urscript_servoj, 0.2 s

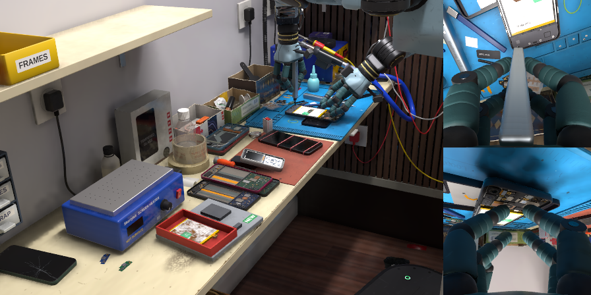R joints 32 47 -85 123 1 -48 -36, 377 -26 44, 54 47 -70, -65 76 0, 14, tips 19 -16 131, 19 14 131, -19 15 131, -19 -14 131. L joints 89 -8 -126 48 -64 63 136, 528 -33 77, -1 -3 -100, 8 100 -3, 7, tips 19 13 131, 19 -10 131, -19 -5 130, -19 6 130. Torso joints 695. Base. Camera -528 1255 645, 66 -62 -42, -70 -71 -5
servoj([0.5660, 0.8126, -1.4763, 2.1445, 0.0207, -0.8451, -0.6262]) # right
rq_move(223) # right
set_thumb([0.019, -0.016, 0.131]) # right
set_index([0.019, 0.014, 0.131]) # right
set_middle([-0.019, 0.015, 0.131]) # right
set_ring([-0.019, -0.014, 0.131]) # right
servoj([1.5527, -0.1443, -2.1924, 0.8460, -1.1120, 1.0922, 2.3672]) # left
rq_move(240) # left
set_thumb([0.019, 0.013, 0.131]) # left
set_index([0.019, -0.010, 0.131]) # left
set_middle([-0.019, -0.005, 0.130]) # left
set_ring([-0.019, 0.006, 0.130]) # left
set_torso([0.695])
set_base([0.000, 0.000, 0.0000])

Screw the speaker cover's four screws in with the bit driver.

servoj([0.5642, 0.8074, -1.4784, 2.1272, 0.0204, -0.8396, -0.6254]) # right
rq_move(216) # right
set_thumb([0.020, -0.017, 0.131]) # right
set_index([0.019, 0.017, 0.132]) # right
set_ring([-0.019, -0.015, 0.131]) # right
servoj([1.5222, -0.1651, -2.1793, 0.7984, -1.1253, 1.1081, 2.1891]) # left
rq_move(255) # left
set_thumb([0.018, -0.003, 0.125]) # left
set_index([0.019, 0.015, 0.117]) # left
set_middle([-0.019, 0.015, 0.118]) # left
set_ring([-0.019, -0.016, 0.118]) # left
set_torso([0.694])
set_base([0.000, 0.000, -0.0001])
